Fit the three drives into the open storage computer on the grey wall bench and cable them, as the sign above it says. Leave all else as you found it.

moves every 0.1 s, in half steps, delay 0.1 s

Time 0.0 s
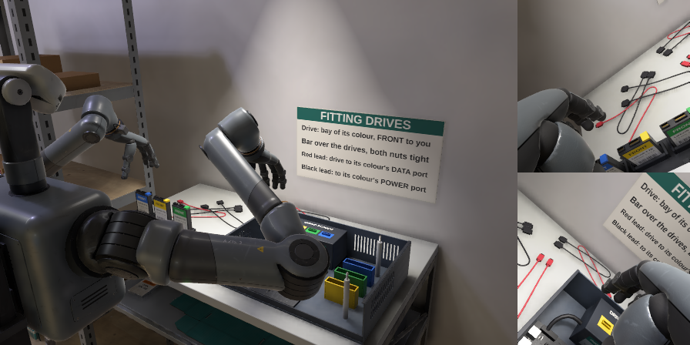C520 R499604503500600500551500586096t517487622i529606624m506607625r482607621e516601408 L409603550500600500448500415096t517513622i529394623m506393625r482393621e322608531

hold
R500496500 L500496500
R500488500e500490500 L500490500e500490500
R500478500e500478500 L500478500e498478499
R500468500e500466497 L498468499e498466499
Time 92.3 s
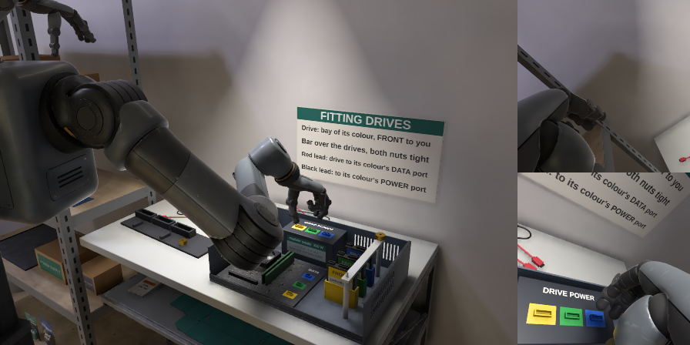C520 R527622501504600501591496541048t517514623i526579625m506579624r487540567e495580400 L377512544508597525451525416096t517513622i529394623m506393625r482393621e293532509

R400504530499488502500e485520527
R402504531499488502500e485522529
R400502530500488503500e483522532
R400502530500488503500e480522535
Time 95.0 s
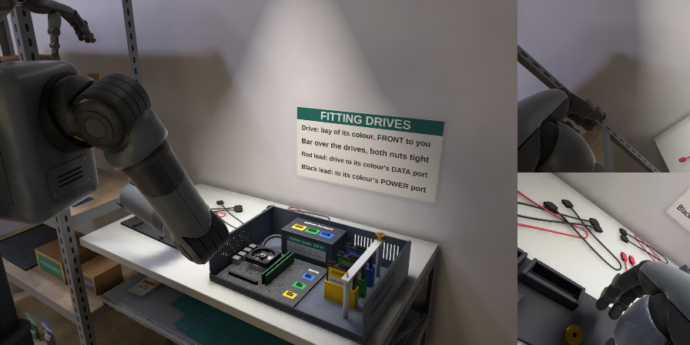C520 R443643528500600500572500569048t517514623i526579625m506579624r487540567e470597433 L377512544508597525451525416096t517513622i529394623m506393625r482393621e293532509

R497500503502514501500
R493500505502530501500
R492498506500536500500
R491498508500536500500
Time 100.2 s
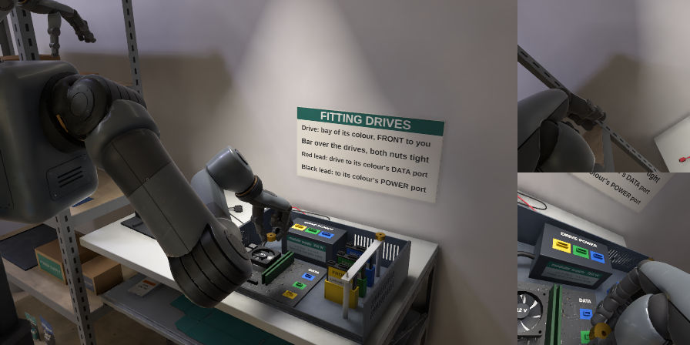C520 R508621474499600500591500540013t516528624i524557625m506559625r486542556e483579376 L377512544508597525451525416096t517513622i529394623m506393625r482393621e293532509

R584498430501496498500
R586498431501496498500
R586498431498494499500e487456454
R586502431498494499500e490458462
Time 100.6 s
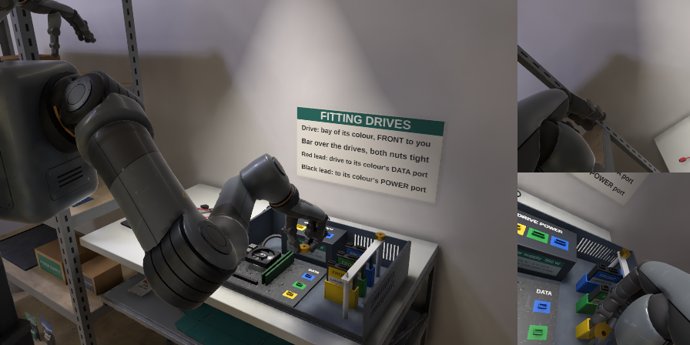C520 R526621459500600500590500544013t516528624i524557625m506559625r486542556e479569362 L377512544508597525451525416096t517513622i529394623m506393625r482393621e293532509

R582506433500496500500e491464471
R567508444500496500500
R551508459
R527504478
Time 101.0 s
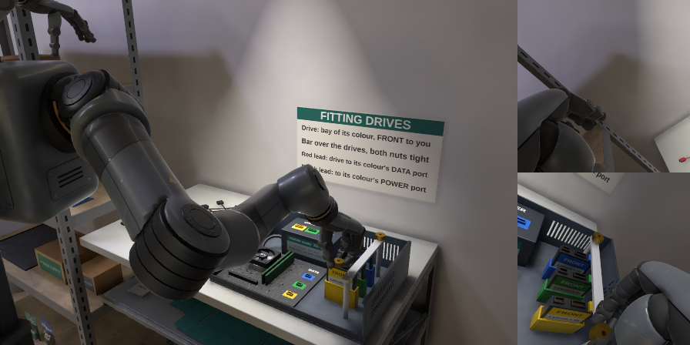C520 R542622446500600500588500548013t516528624i524557625m506559625r486542556e478561356 L377512544508597525451525416096t517513622i529394623m506393625r482393621e293532509

hold
R499500502
hold
hold
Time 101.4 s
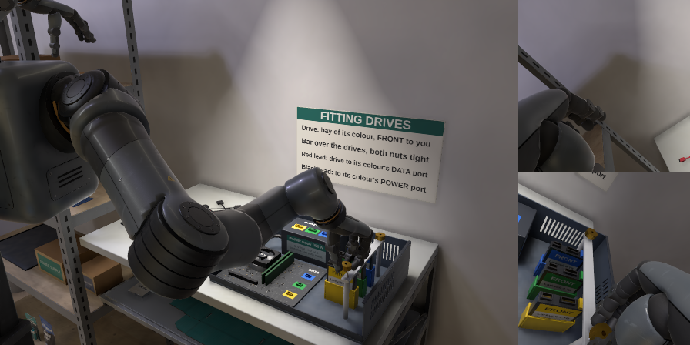C520 R544622444500600500588500548013t516528624i524557625m506559625r486542556e478560355 L377512544508597525451525416096t517513622i529394623m506393625r482393621e293532509

R504504501501500498500
R509506502
R506506502
R502506501
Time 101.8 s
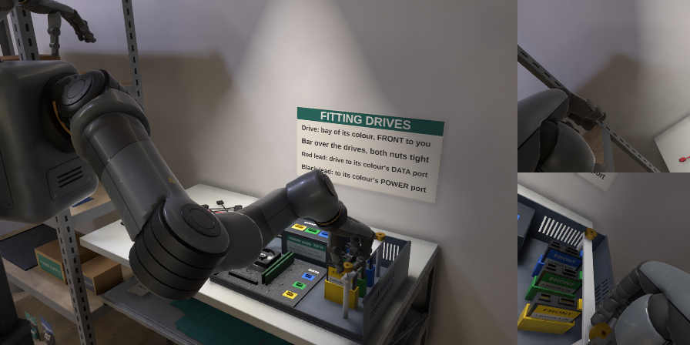C520 R545623445501600500588499548013t516528624i524557625m506559625r486542556e478561356 L377512544508597525451525416096t517513622i529394623m506393625r482393621e293532509

R500506500
R500506500
R500506500
R500506500
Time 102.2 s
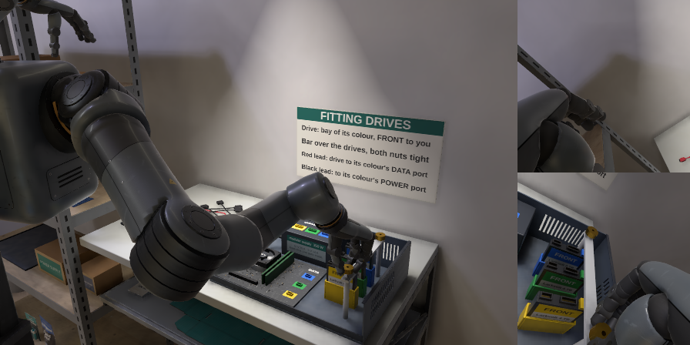C520 R545625445501600500588499548013t516528624i524557625m506559625r486542556e478562356 L377512544508597525451525416096t517513622i529394623m506393625r482393621e293532509

R500506500
R500506500
hold
hold
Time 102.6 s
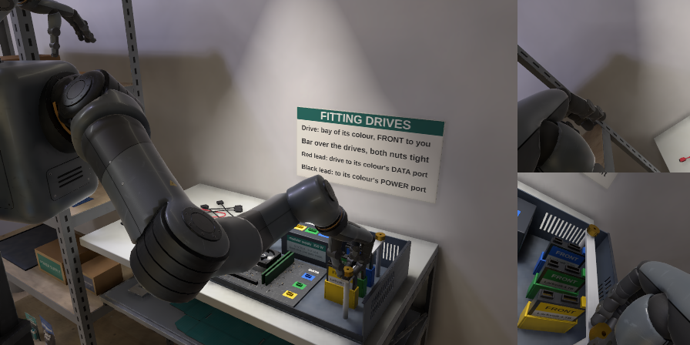C520 R545626445501600500588499548013t516528624i524556625m506559625r486542556e478562357 L377512544508597525451525416096t517513622i529394623m506393625r482393621e293532509

hold
R500502500
R500506500
R500506500
R499508502 L500500500
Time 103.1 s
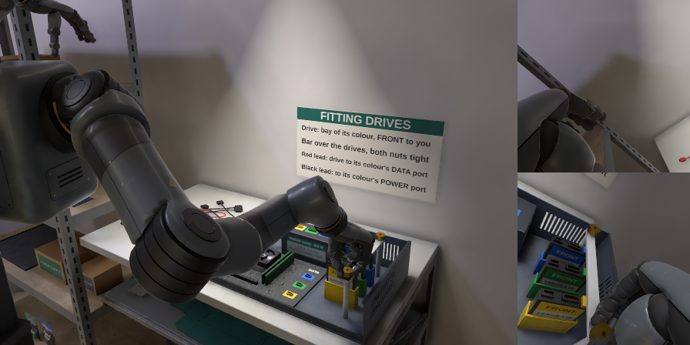C520 R545626445501600500588499548013t516528624i524556625m506559624r486542556e477563357 L377512544508597525451525416096t517513622i529394623m506393625r482393621e293532509

hold
hold
hold
R504506498503500497500t502514496i499493497m500493497
R505504497504498493500t500501500i500500501m500499500
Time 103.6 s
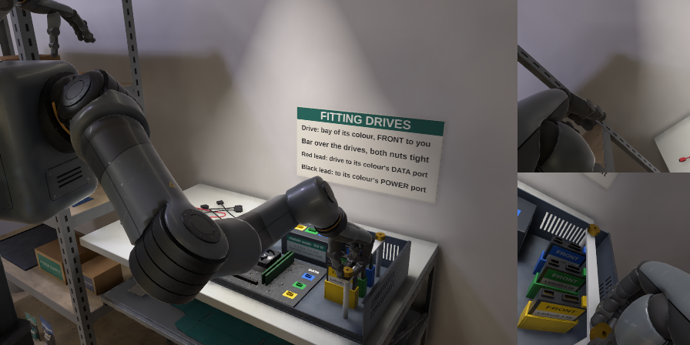C520 R545626445501600501588499548013t516527624i524556625m506559624r486542556e477563357 L376512544508597525451526416096t517513622i529394623m506393625r482393621e293532509

R501504493t500499500i500501500m500501500
R504504493501500498500i500502500m500502500
R535506490t500499499i500502499m500502499
R563504491t500498500i500503500m500503500e532488515
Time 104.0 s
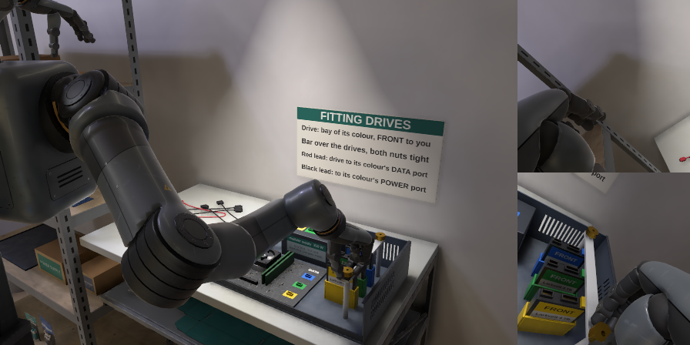C520 R546627444504600503587495549019t516523624i524558625m506560624r486542556e475564356 L376512544508597525451525416096t517513622i529394623m506393625r482393621e293533509

R543498500t500499499i501513500m500509500r500499504 L504500498
R501500511t501496499i502517500m500514501r500499505
R477500514t501491499i502516499m500514500r500500506
R473498519t503491500i501509500r500499506
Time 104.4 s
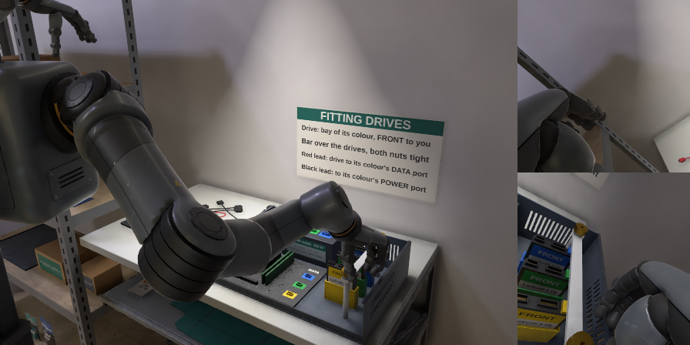C520 R552627444504600502587495548036t514518623i526572625m506571625r487541560e479562358 L378512544508597525451525416096t517513622i529394623m506393625r482393621e293532509

R481496526t505494500r500499505 L493500502
R491498529t506498500 L495500503
R501500535t505502500r500500502
R503502527t502504500
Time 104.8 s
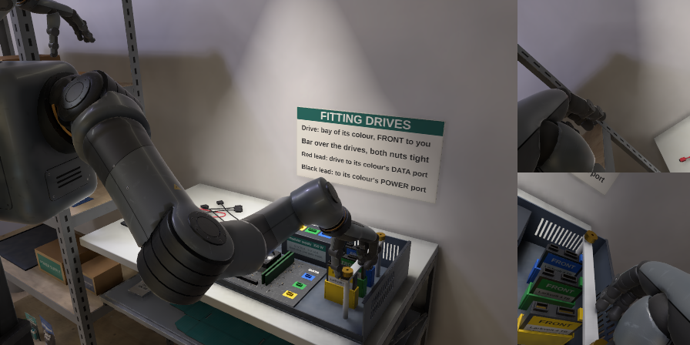C520 R549627449504600503587495548053t518508623i526578625m506577624r487540566e479565359 L376512544508597525451526416096t517513622i529394623m506393625r482393621e293533509

R477502480t500505501 L503500500
R458500435t498505501 L501500498
R507496446t498504500e481476473
R565498482e534482513
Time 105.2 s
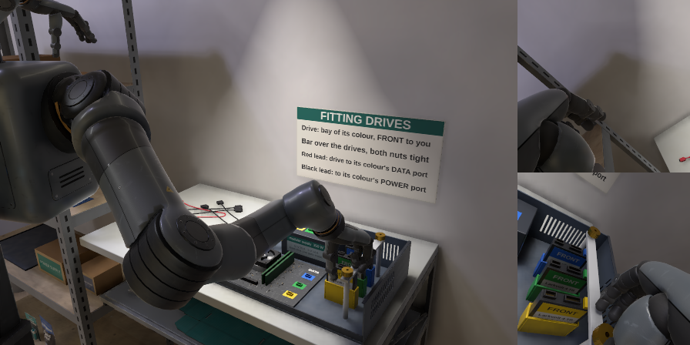C520 R545627443504600502587495548047t518514624i526578625m506577624r487540567e475564356 L377512545508597525451525416096t517513622i529394623m506393625r482393621e293533509

R555500510t499502500e534494519
R505504515e506504505
R477502514e493508499
R473498516e495510503
